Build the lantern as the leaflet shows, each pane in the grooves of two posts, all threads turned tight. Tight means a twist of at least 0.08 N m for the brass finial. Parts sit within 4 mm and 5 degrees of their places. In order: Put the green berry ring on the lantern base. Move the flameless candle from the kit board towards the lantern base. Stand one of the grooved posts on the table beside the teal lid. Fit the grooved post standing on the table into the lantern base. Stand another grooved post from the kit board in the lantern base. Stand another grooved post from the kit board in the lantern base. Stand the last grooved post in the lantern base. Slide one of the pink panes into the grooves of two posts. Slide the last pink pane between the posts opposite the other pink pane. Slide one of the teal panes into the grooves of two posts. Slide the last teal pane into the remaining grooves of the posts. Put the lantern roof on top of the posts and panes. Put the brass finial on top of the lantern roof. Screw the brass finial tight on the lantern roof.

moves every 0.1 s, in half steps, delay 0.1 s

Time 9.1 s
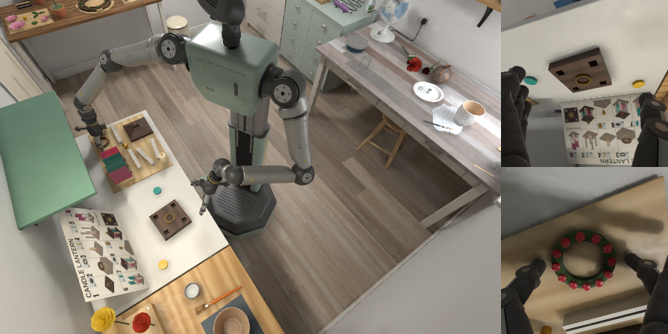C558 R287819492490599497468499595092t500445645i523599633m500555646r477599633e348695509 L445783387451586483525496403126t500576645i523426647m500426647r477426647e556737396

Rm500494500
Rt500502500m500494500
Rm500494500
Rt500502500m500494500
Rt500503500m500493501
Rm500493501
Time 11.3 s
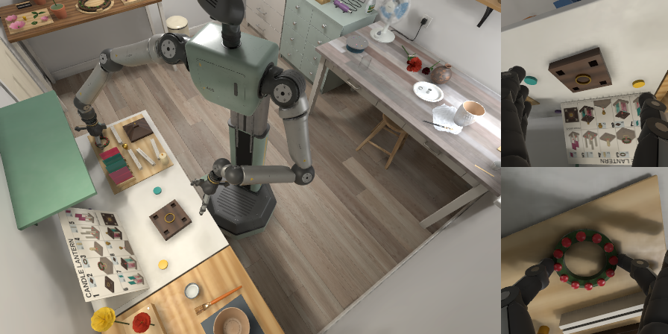C558 R287819492490599497468500595071t500455645i523594636m500544646r477594636e348695510 L445783387451586483525496403126t500576645i523426647m500426647r477426647e556737396

R512462500t500522497i500495503r500496503
R529448499r500497502
R556442497500498500500
R582444492i500495503r500498501
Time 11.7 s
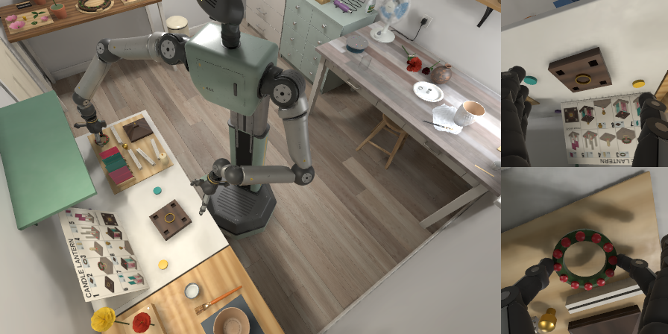C558 R295808491490599497468500595071t500455645i523589640m500544646r477590640e347683519 L445783387451586483525496403126t500576645i523426647m500426647r477426647e557737396

R604446484498494499500i500494504r500498501
R619452474497490498500i500494504r500497502
R627458465497486498500r500496502
R628462459497480498500i500499500
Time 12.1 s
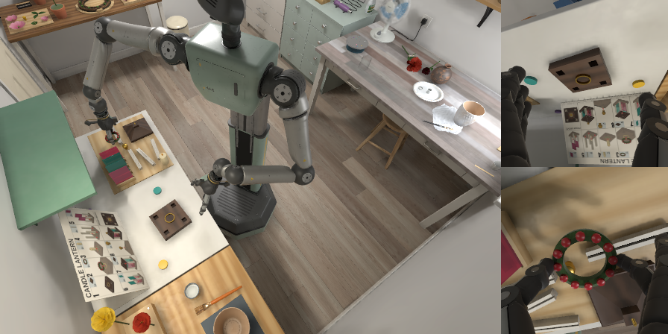C558 R317800486490599495462501593071t500455645i523583643m500544646r477587641e348667527 L445783387451586483525496403126t500576645i523426647m500426647r477426647e556737396

R625466449497476498500
R618472441499474497500i500501499r500497501
R614476429499472497500i500498501r500496502
R610480420498470499500
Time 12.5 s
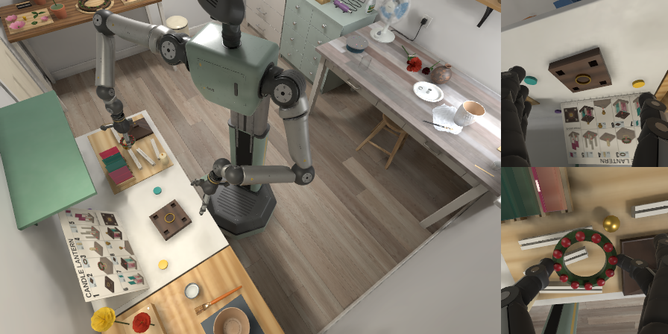C558 R342794472493599492445503584071t500455645i523583643m500544646r477582643e349665528 L445783387451586483525496403126t500576645i523426647m500426647r477426647e556737395

R604486411498470499500i500497501r500496502
R592490406500470500500
R586494398500468500500e485580432
R579500394499468502500i500498501r500498501
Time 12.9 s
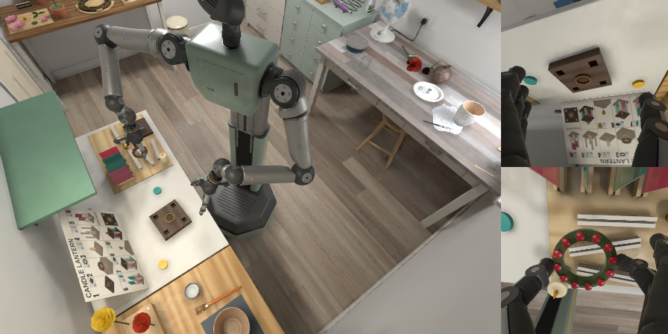C558 R362792452495599490428503569071t500455645i523580644m500544646r477579645e346679518 L445783387451586483525496403126t500576645i523426647m500426647r477426647e556737395

R575502384499468502500
R572508387500468500500
R567510386500470500500
R566514384499470502500
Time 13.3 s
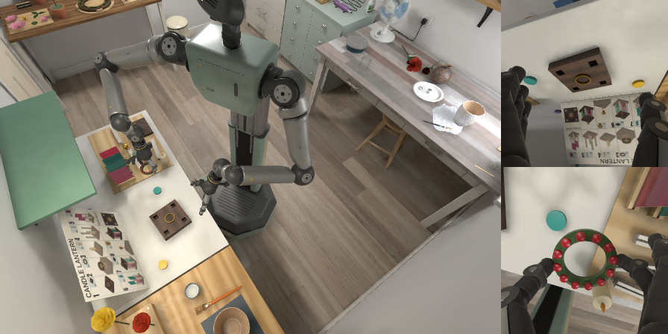C558 R377794426497599489413503550071t500455645i523578645m500544646r477578645e346697495 L445783387451586483525496403126t500576645i523426647m500426647r477426647e556738396

R565516382501472503500
R565520382501474503500
R564524387502476501500e548532375
R566528388502478501500e553514371
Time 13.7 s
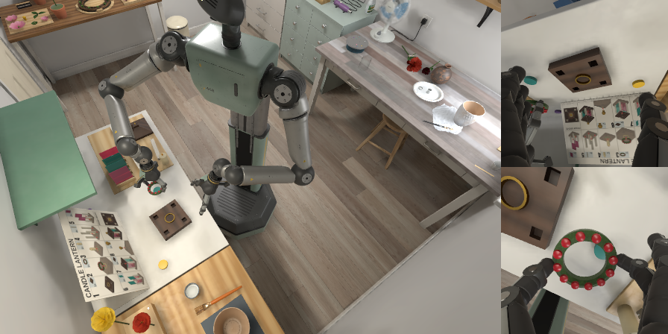C558 R391799400498599490405501531071t500455645i523578645m500544646r477578646e355708468 L445783387451586483525496403126t500576645i523426647m500426647r477426647e556737396

R562528395501482503500
R558532404499486502500
R550536423500492500500
R538534446500496500500 L501498503
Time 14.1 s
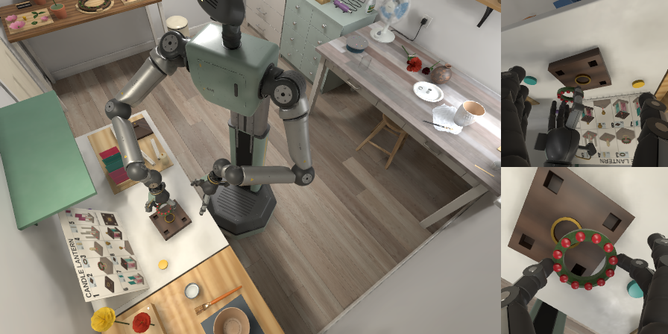C558 R402806379498600491402500520071t500455645i523578645m500544646r477578646e368711446 L445783387451586483525496403126t500576645i523426647m500426647r477426647e556737396

R523524470
R511516486
R502506497
hold
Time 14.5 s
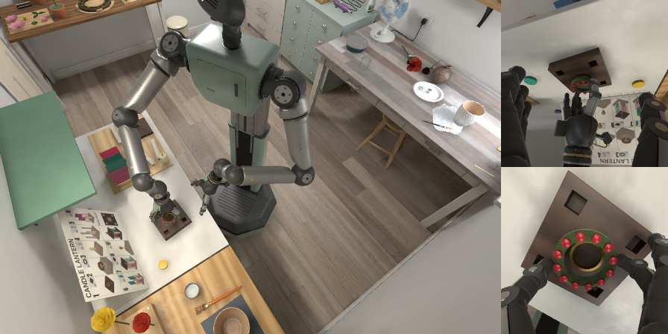C558 R405810374498600490402500520071t500455645i523578645m500544646r477578646e373712442 L445783387451586483525496403126t500576645i523426647m500426647r477426647e556737396

hold
hold
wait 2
R500500504
hold
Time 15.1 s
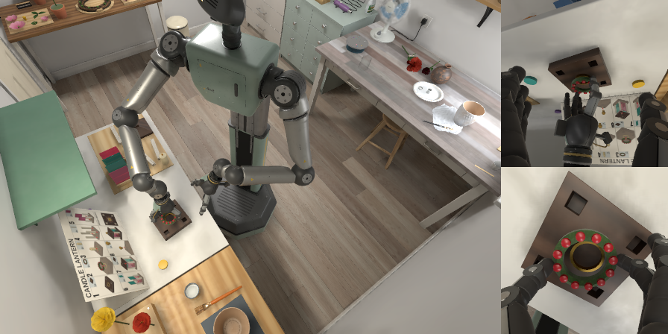C558 R405810374498600490402500520071t500455645i523578645m500544646r477578646e373712442 L445783387451586483525496403126t500576645i523426647m500426647r477426647e556737396

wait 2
R499498502
R498500503
R499504506
R500510504
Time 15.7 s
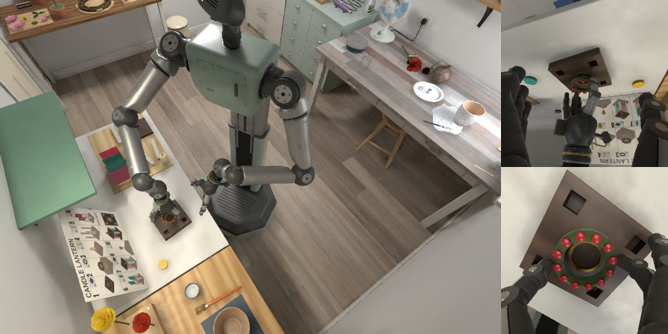C558 R405810375498600490402500520071t500455645i523578645m500544646r477578646e373713443 L445783387451586483525496403126t500576645i523426647m500426647r477426647e556737396

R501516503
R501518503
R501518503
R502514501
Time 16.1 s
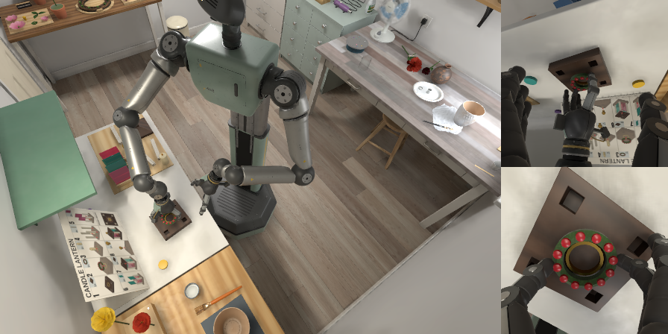C558 R405814375498600490402500520071t500455645i523578645m500544646r477578646e374714443 L445783387451586483525496403126t500576645i523426647m500426647r477426647e556737396

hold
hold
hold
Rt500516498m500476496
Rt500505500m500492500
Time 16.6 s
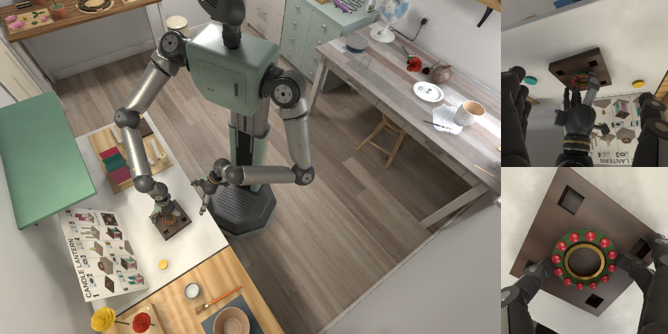C558 R405815375497599490402499520070t500456645i523578645m500543646r477578646e375714442 L445783387451586483525496403126t500576645i523426647m500426647r477426647e556737396

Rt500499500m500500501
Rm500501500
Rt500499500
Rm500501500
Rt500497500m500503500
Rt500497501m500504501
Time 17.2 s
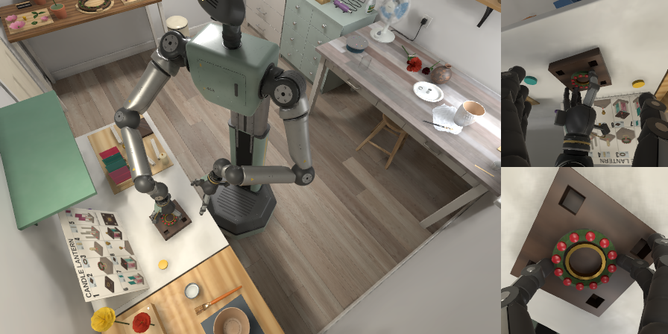C558 R405815375498599490402500520074t500453645i523578645m500545646r477578646e375714442 L445783387451586483525496403126t500576645i523426647m500426647r477426647e556737396

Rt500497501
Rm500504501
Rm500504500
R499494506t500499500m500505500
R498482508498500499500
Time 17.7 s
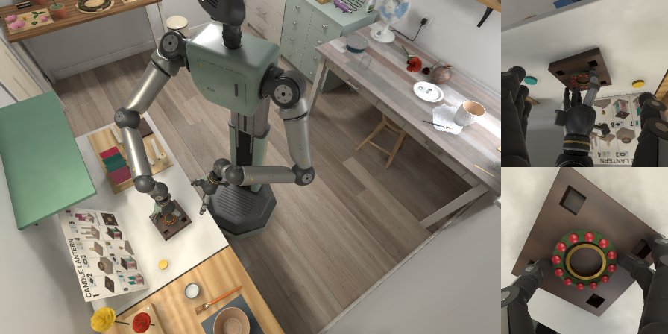C558 R405814375498599490402500520081t500451646i523578645m500549647r477578646e374714443 L445783387451586483525496403126t500576645i523426647m500426647r477426647e556738396

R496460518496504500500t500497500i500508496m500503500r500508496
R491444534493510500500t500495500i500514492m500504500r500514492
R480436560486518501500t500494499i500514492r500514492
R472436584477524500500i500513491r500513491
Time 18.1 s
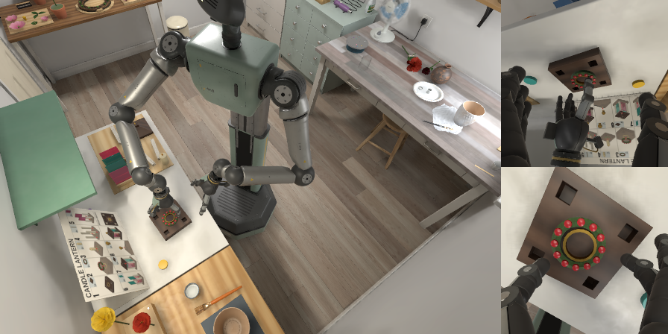C558 R403805382497599484404501527087t500447646i523589639m500552647r477589640e365711452 L445783387451586483525496403126t500576645i523426647m500426647r477426647e556737396

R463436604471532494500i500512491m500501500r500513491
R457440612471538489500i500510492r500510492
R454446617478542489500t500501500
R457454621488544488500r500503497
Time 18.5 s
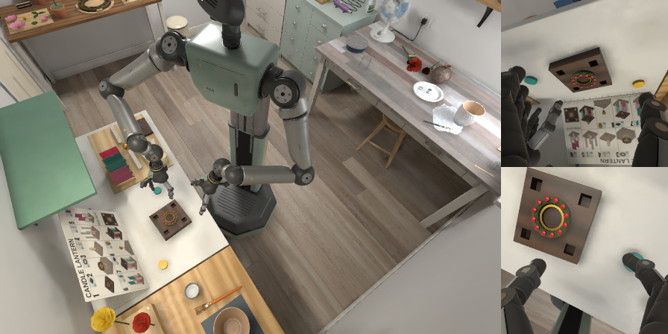C558 R394792405495594466415513550091t500444645i523601630m500553647r477601631e349704485 L445783387451586483525496403126t500576645i523426647m500426647r477426647e556737396

R464466621498546492500t500501500
R472478623505548496500i500501499
R485492629510550504500
R493504627513548510500
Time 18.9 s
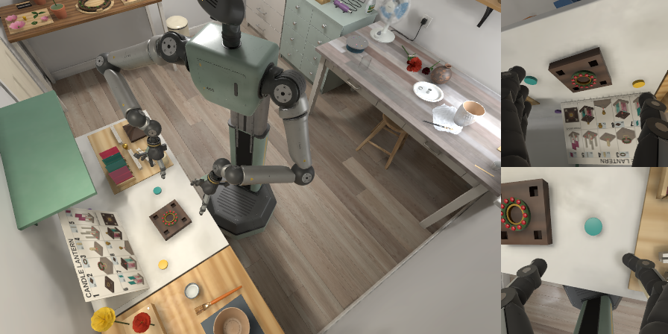C558 R388787432486595471438515577090t500445645i523602629m500553647r477602629e346693505 L445783387451586483525496403126t500576645i523426647m500426647r477426647e556737396

R501512599511536513500
R503516572508524514500
R506518560507518516500
R509518555506518513500e517556449
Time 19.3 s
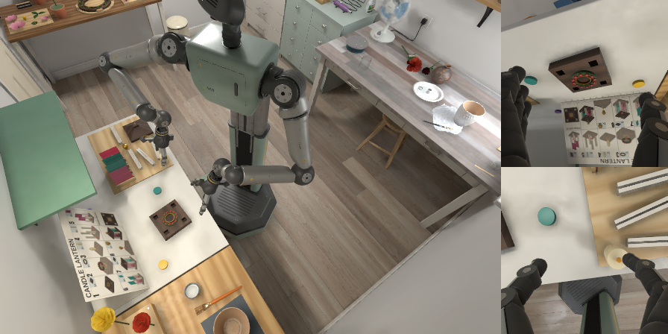C558 R388790451472594481456505590090t500445645i523602629m500553647r477602629e348699504 L445783387451586483525496403126t500576645i523426647m500426647r477426647e556737396

R511516540504514509500e507532427
R505514526502508508500e494502410
R509516520501506505500e494486386
R506516520501506505500e501478365
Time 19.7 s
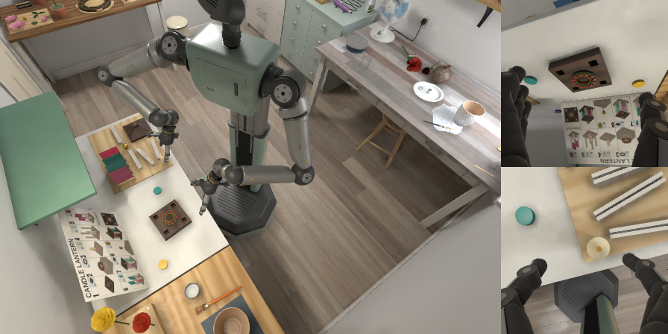C558 R390793458466593484462502593090t500445645i523602629m500553647r477602629e348701486 L445783387451586483525496403126t500576645i523426647m500426647r477426647e556737396

R503512523501506505500e517474353
R500512526503506507500e534478348
R494510522503506507500e544484374
R493510519501506505500e535496420
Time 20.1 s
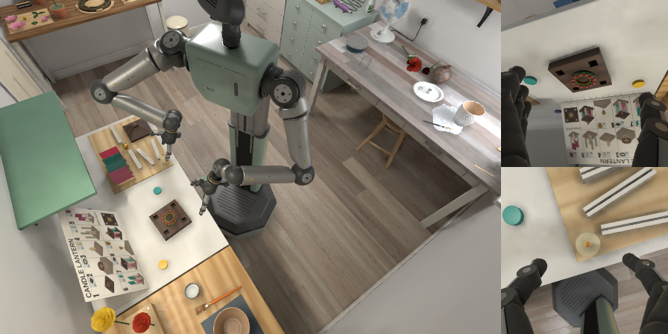C558 R389796462461591485466501594090t500445645i523602629m500553647r477602629e354696456 L445783387451586483525496403126t500576645i523426647m500426647r477426647e556737396

R500510516e519504465
Re509504489
hold
hold
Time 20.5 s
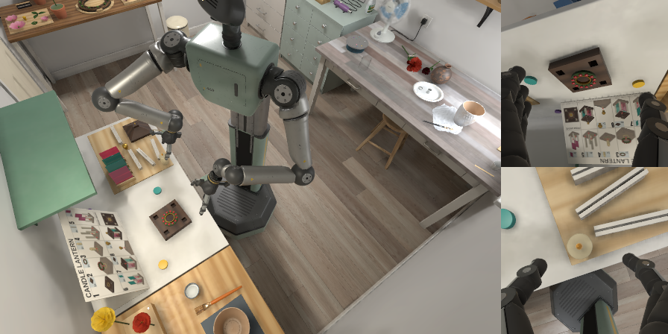C558 R389797463460591486467500595090t500445645i523602629m500553647r477602629e357697452 L445783387451586483525496403126t500576645i523426647m500426647r477426647e556738396

hold
hold
hold
hold
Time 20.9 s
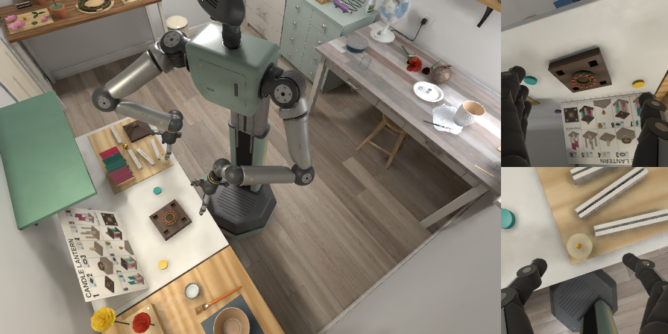C558 R389797463460591486467500595090t500445645i523602629m500553647r477602629e357697452 L445783387451586483525496403126t500576645i523426647m500426647r477426647e556738396

hold
R502502501t500503500m500497500
R501508498t500506500m500494500
R498512496t500509500m500490500
R496514495t500510500m500489500e484490526
R497516498t500508500m500488500e482492529
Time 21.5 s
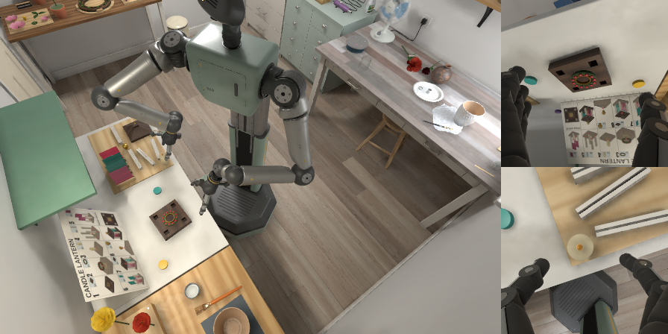C558 R388799462460591486467500595078t500451645i523602629m500546647r477602629e354696455 L445783387451586483525496403126t500576645i523426647m500426647r477426647e556738396

R497518498t500506500m500495500e484490526
R496516495500498500500t500506500m500495500e486488519
R497516493t500506500e489488514
R497516493t500500499i500499501m500493499r500500501e492490509
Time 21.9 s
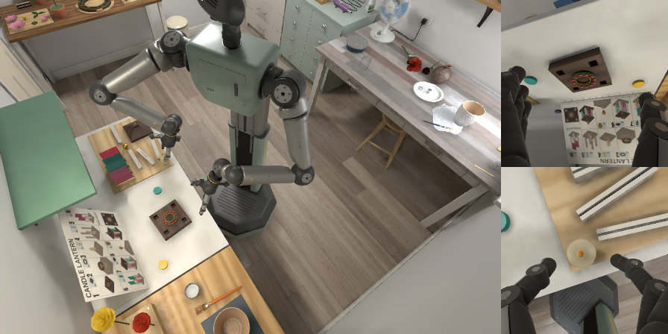C558 R386803461460591486467500594062t500458645i523602629m500538647r477602629e352694460 L445783387451586483525496403126t500576645i523426647m500426647r477426647e556737396

R498516496t500506499i500497503m500484497r500498502e495492504
R498516496t500502500i500501500m500500501r500501500e496494502
R498516499m500504501e496496502
R500514500t500501500i500501499r500501499e496500502
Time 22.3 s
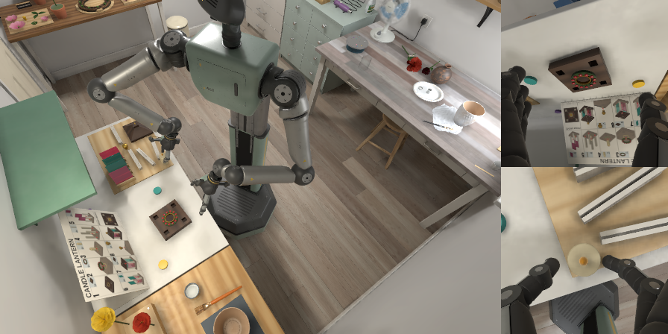C558 R385808460460591486467500594053t500462645i523603629m500532647r477603629e351694461 L445783387451586483525496403126t500576645i523426647m500426647r477426647e556737396

R500510500e496500502
Ri500501499e497498501
Ri500503497
Ri500503497
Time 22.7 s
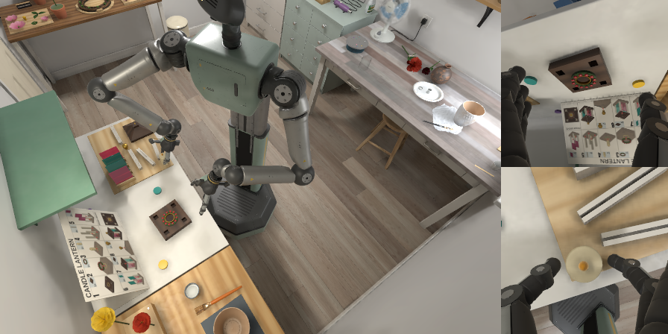C558 R384809460460591486467500594055t500462645i523601631m500535647r477602629e351694462 L445783387451586483525496403126t500576645i523426647m500426647r477426647e556737396

hold
Rt500502500i500502498m500498500
Rt500505500m500495500
hold
Rt500505500m500495500
Rt500505500m500495500
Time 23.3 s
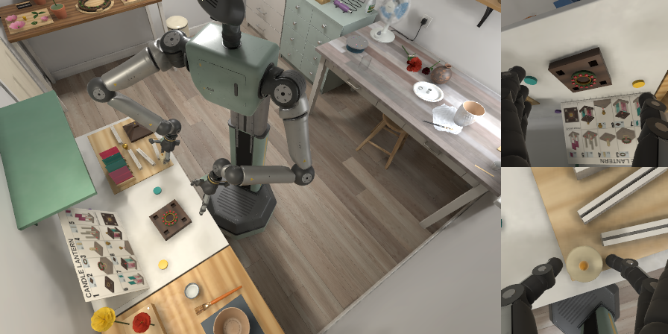C558 R384809460460591486467500594047t500466645i523600631m500531647r477602629e351694462 L445783387451586483525496403126t500576645i523426647m500426647r477426647e556737396

Rt500505500m500495500
Rt500505500m500495500
Rt500505500m500495500
Rt500505500m500495500
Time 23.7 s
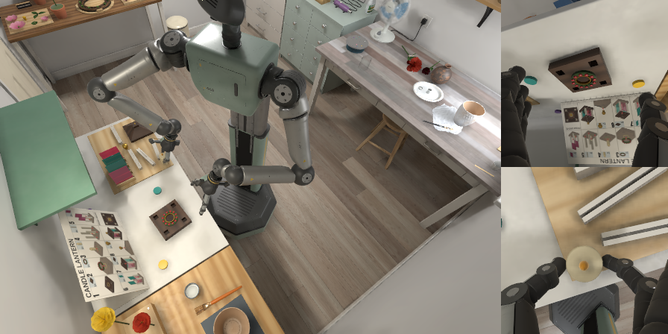C558 R384809460460591486467500594038t500471645i523600631m500526647r477602629e351694462 L445783387451586483525496403126t500576645i523426647m500426647r477426647e556737396

Rt500501500m500498500
Rt500504499i500501499m500492498r500498502
Rt500508498i500498501m500486496r500494505
Rt500511497i500495504m500482494
R502492501i500494505m500484495r500494505e493498512
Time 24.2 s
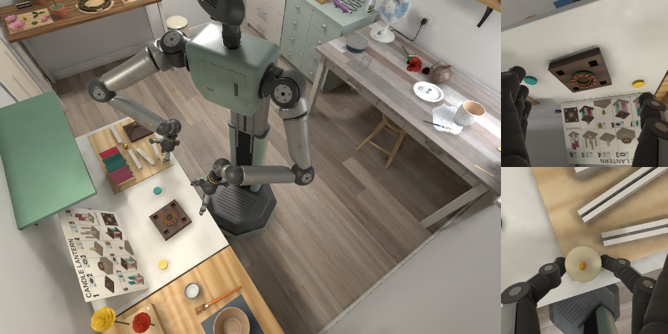C558 R384809460460591486467500594034t500472645i523596635m500524647r477598633e351694462 L445783387451586483525496403126t500576645i523426647m500426647r477426647e556737396

R503482499t500512497i500495503m500483495r500494505e488498528
R506470490500498500500i500497502r500493505e484502542
R510462476498494499500i500497502r500493505e489506549
R514460450498488499500i500494503m500483494r500493504e497510524
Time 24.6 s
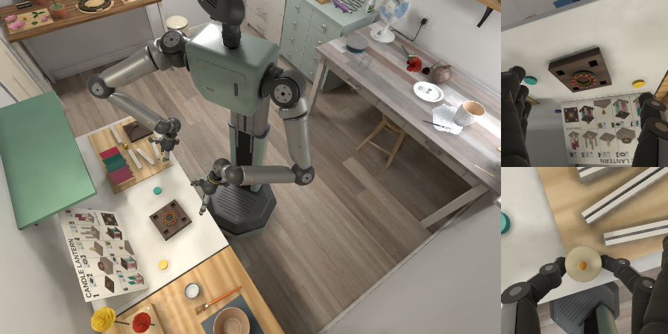C558 R386804457461591485465500594033t500473645i523590639m500524647r477591638e348694470 L445783387451586483525496403126t500576645i523426647m500426647r477426647e556737396

R518464424498482499500i500495503r500493504e510506480
R525468401498476499500r500493504e514494450
R528472388499470497500i500495502r500493504e517478442
R531476383499466497500
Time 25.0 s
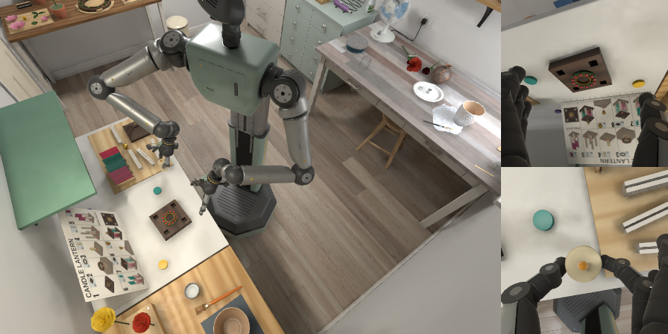C558 R390797437466591478449501586033t500473645i523585642m500524647r477583643e350693462 L445783387451586483525496403126t500576645i523426647m500426647r477426647e556737396

R531478383498464499500
R533478380497462501500i500496502r500498501
R535482378497462501500
R535488378499462502500
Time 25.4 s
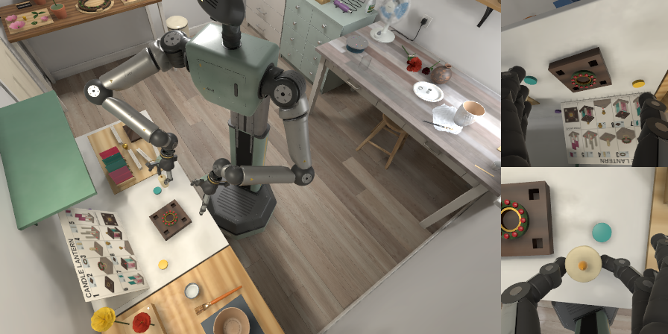C558 R397793410473591469427502569033t500473645i523579644m500524647r477580644e354688451 L445783387451586483525496403126t500576645i523426647m500426647r477426647e556738396

R534496383498466503500
R534506390498470503500e537492443
R531514399498474503500e539496447
R523520420499480502500
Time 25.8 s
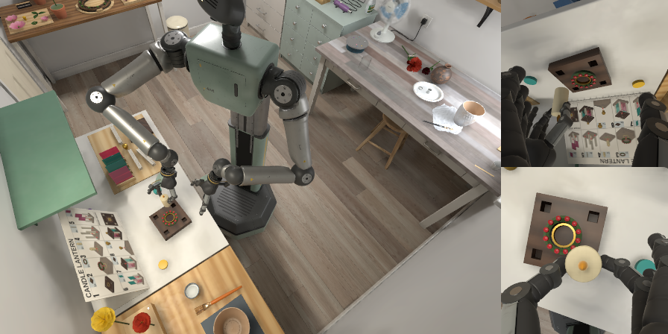C558 R404794385478590463413500550033t500473645i523578645m500524647r477580645e362686438 L445783387451586483525496403126t500576645i523426647m500426647r477426647e556737396

R516526444499486502500
R507522469
R501512487
R500504496498498499500
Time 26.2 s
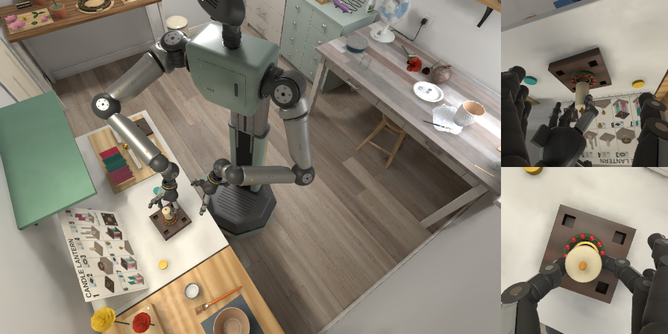C558 R405799376480590462411499545033t500473645i523578645m500524647r477580645e366689434 L445783387451586483525496403126t500576645i523426647m500426647r477426647e556737396

hold
hold
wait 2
R501500503
R499502502502500501500
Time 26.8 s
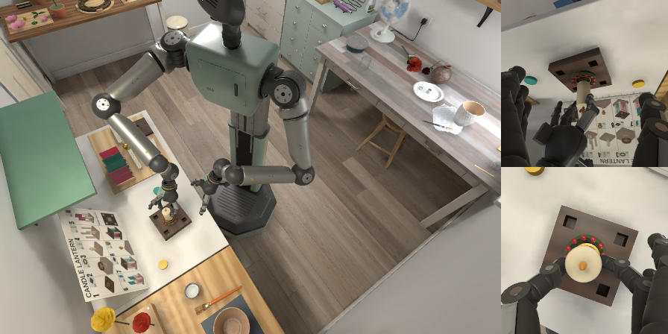C558 R405799376480590461410499544033t500473645i523578645m500524647r477580645e366689434 L445783387451586483525496403126t500576645i523426647m500426647r477426647e556737396

R498506503
R501510503
R501516503
R501518503
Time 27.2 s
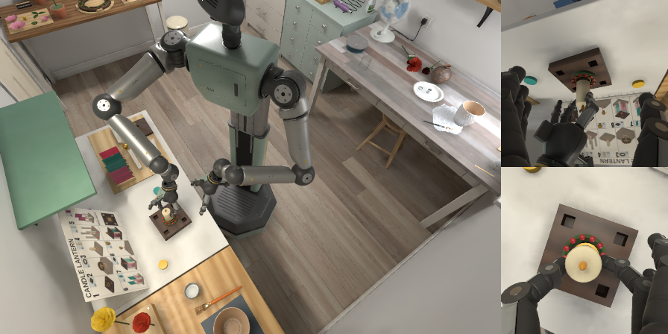C558 R405801376480590462410499544033t500473645i523578645m500524647r477580645e367690434 L445783387451586483525496403126t500576645i523426647m500426647r477426647e556737396

R501514503
R501510503
R499506502
hold
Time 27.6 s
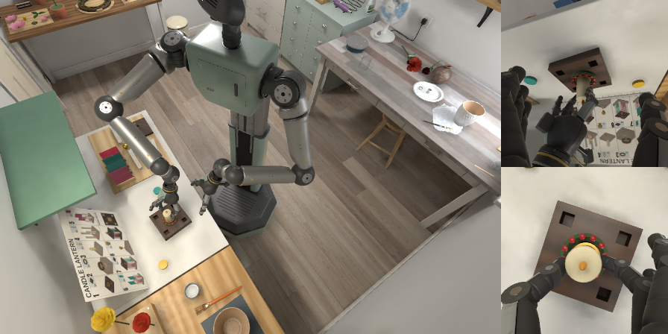C558 R405804376480590462410498544033t500473645i523578645m500524647r477580645e368692434 L445783387451586483525496403126t500576645i523426647m500426647r477426647e556737396

hold
Rt500509498m500487496 L503500502
R501498503t500503499m500495499 L508498502
R504490505t500499500m500501500 L515498502
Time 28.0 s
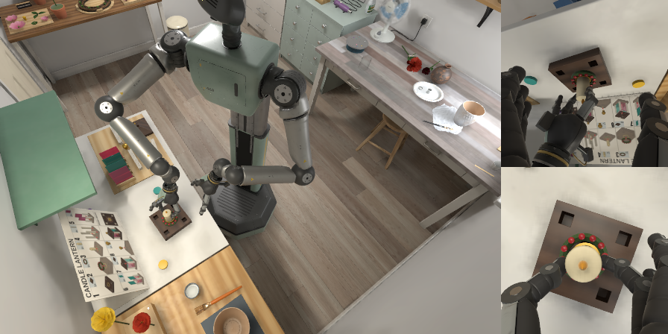C558 R405805376480590462410499544034t500473645i523578645m500524647r477580645e368691434 L445783387451586483525496403126t500576645i523426647m500426647r477426647e557737396

R505478510 L521498501
R506460518500502500500t500499500 L524498503
R507446527499506497500t500499500m500500499 L526498504
R501440545499514490500t500497500m500502500 L524498503
